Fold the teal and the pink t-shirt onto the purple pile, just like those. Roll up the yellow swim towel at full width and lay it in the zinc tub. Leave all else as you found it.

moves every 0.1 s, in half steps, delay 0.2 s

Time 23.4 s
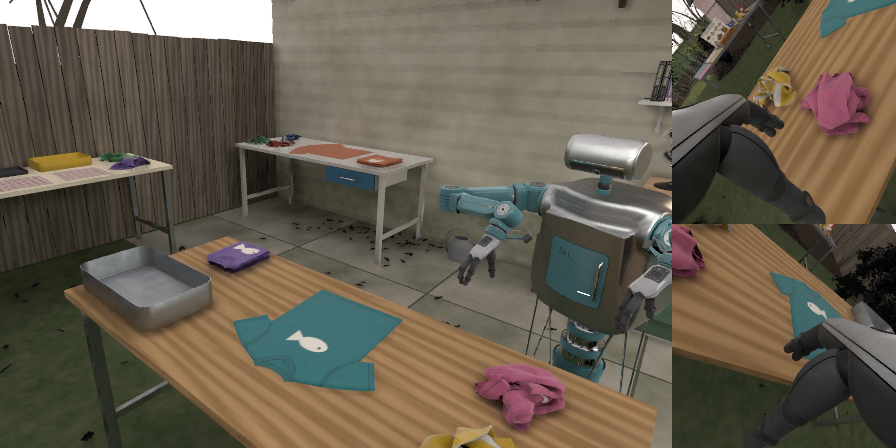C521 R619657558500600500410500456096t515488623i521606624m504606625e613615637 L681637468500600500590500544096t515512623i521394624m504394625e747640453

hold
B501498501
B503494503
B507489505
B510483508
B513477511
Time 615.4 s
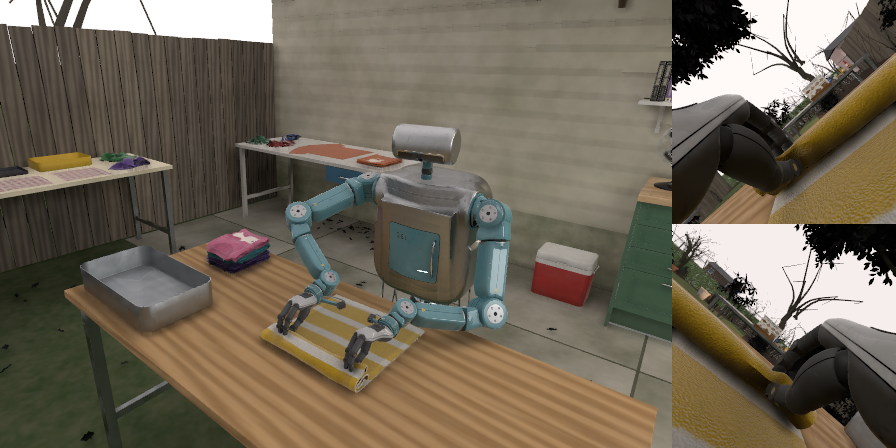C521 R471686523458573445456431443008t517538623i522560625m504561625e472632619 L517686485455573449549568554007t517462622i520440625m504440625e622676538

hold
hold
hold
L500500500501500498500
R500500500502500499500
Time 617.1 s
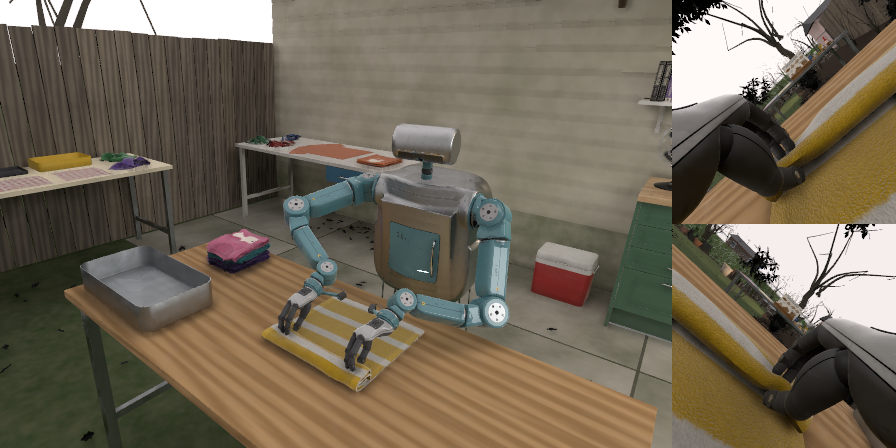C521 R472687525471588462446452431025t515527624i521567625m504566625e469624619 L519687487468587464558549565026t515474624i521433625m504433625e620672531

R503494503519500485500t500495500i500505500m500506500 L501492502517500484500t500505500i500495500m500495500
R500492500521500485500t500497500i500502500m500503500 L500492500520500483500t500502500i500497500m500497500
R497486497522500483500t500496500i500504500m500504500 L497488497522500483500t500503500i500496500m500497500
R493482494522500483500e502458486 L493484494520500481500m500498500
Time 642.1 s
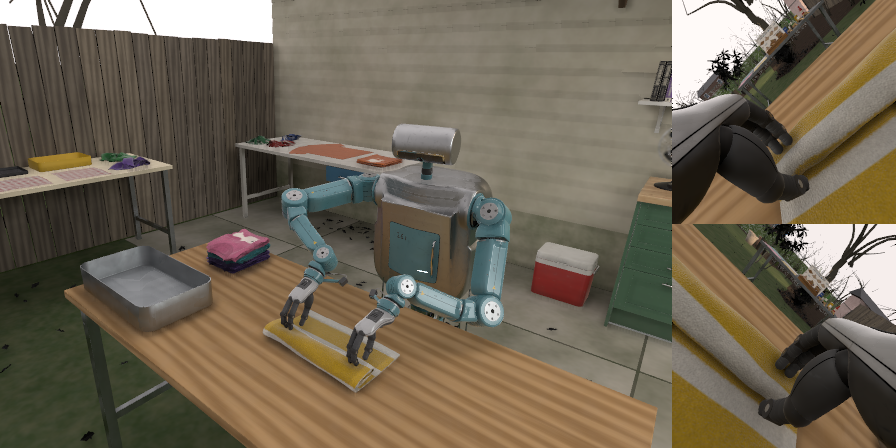C521 R476683530485597481441475423041t515519624i521575625m504575625e468617620 L522683491483597482564525572042t515481624i521425626m504425625e613669529

R482468478525500480500e512456474 L483468480523500480500i500498500
R480474475522500482500e515464469 L481472480520500481500e448440466
R480480475520500483500t501499500i500501500m500501500 L480480477520500483500t500502500i500498500m501499500e459438463
R480492475519500487500 L482492476517500484500t500501500i500499500e462448474
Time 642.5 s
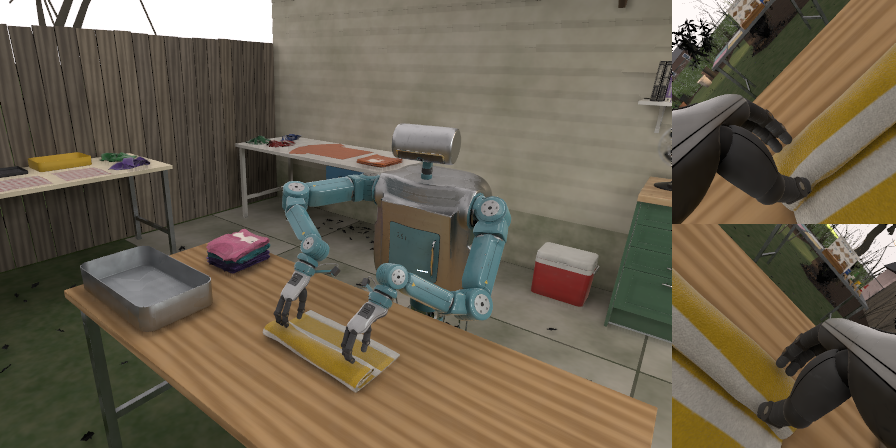C521 R473677526498600498439497421047t515516624i521578625m504578625e470609615 L519677488498600498567503575047t515484624i521422626m504422625e602658522

R482500476516500488500t500499500i500501500m500501500 L480500475514500488500t500501500i500499500m500499500e462458489
R482508478514500489500t500499500 L480506477514500489500
R480512475511500491500 L480510475511500491500
R480514475511500493500 L480514475509500492500
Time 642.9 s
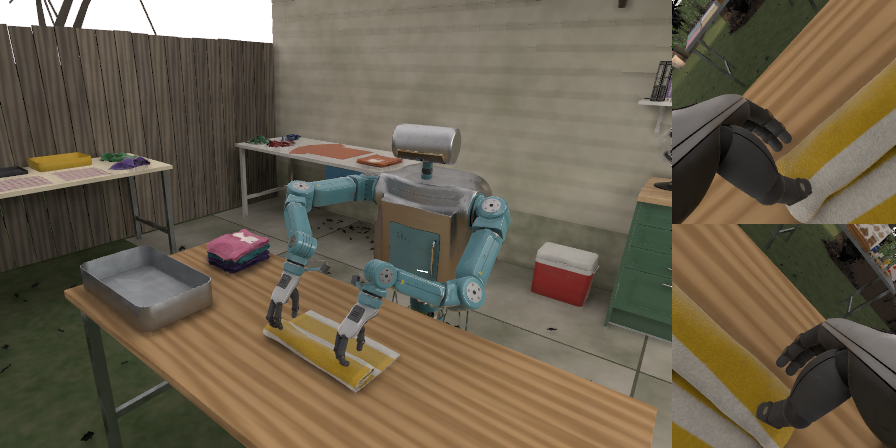C521 R469676521507599510439512421048t515515624i521579625m504579625e475609607 L515676483508599510566487574049t515485624i521421625m504421625e593648519

R485516481508500494500t500499500 L483516480506500493500t500501500m500499500
R488512486505500497500 L488512486503500497500
R492510491502500499500 L492510491502500499500
R495506494 L498506493
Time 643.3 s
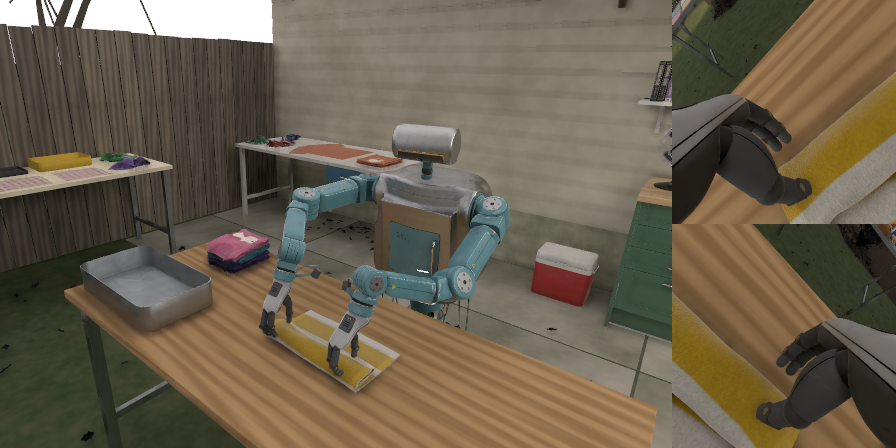C521 R466679517512598516440520422049t515515624i521579625m504579625e480613600 L512679479513598515565480573050t515485624i521421625m504421625e587642519

L499502498
R500500500
hold
hold
R501502502 L502504501
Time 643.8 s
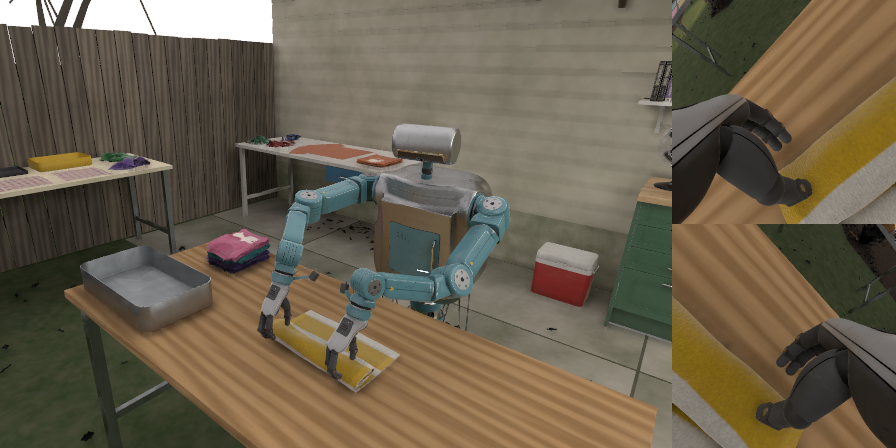C521 R466680517512598516440520422049t515514624i521579625m504579625e481614599 L512680479513598515565479573050t515486624i521421625m504421625e586641519

R503506505 L501506502
R506512508501500498500 L503512503501500498500
R507516511502500499500 L503516505
R508518509502500499500 L505520506502500499500
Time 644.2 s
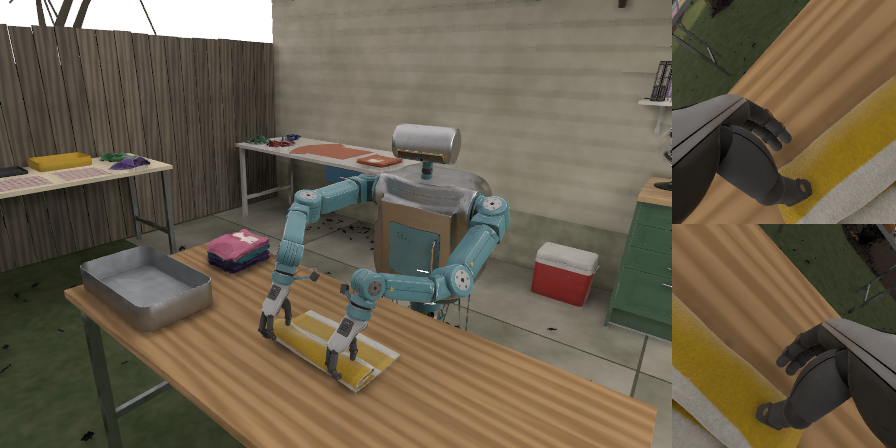C521 R466681517513598516440521422049t515514624i521579625m504579625e480614600 L512681479514598516565479573050t515486624i521421625m504421625e586641519

R507520506502500499500 L503520503502500499500
R505522506503500497500 L504520501503500497500
R503520503503500497500 L501518502503500497500
R502514501 L499514502
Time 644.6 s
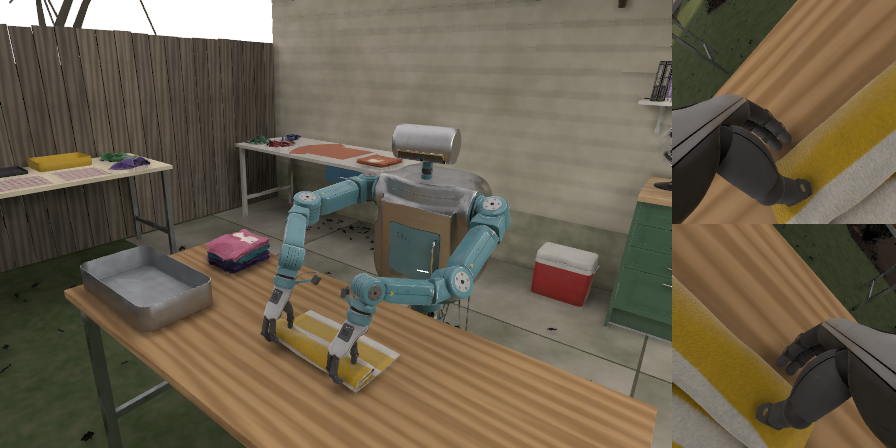C521 R468686519514597519441524423049t515514624i521579625m504579625e480616600 L513686480516597518565476572050t515486624i521421625m504421625e586643520

R502510501502500499500 L500510500502500499500
hold
R500504500 L500502500
hold
